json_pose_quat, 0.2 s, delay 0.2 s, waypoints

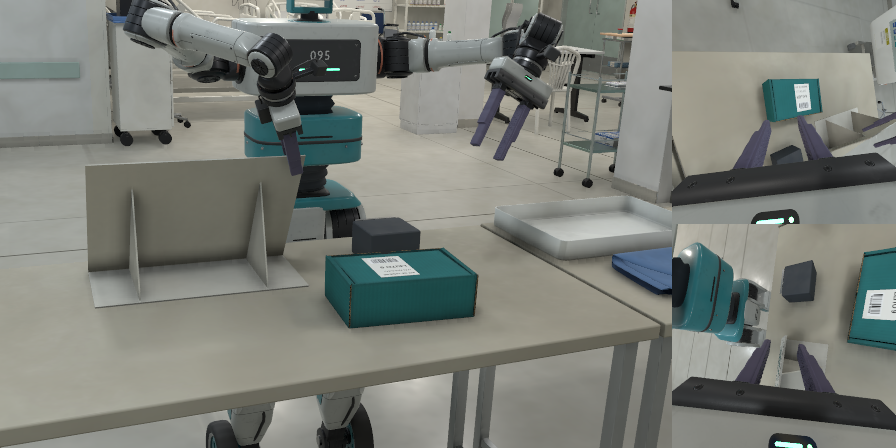R 423 -153 259, -47 32 -82, 87 -2 -50, 50. L 572 202 296, 17 -50 -85, -7 -86 50, 50. Base. Camera 1914 -647 607, -89 35 -29, 36 93 3
{"right": {"position": [0.423, -0.153, 0.259], "rotation": [0.290, -0.710, -0.638, 0.070], "gripper": 0.050}, "left": {"position": [0.572, 0.202, 0.296], "rotation": [0.261, 0.961, -0.009, 0.091], "gripper": 0.050}, "base": [0.000, 0.000, 0.000]}

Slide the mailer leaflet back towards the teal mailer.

{"right": {"position": [0.458, -0.183, 0.314], "rotation": [0.286, -0.713, -0.637, 0.069], "gripper": 0.060}, "left": {"position": [0.572, 0.203, 0.295]}, "base": [-0.001, 0.000, 0.000]}
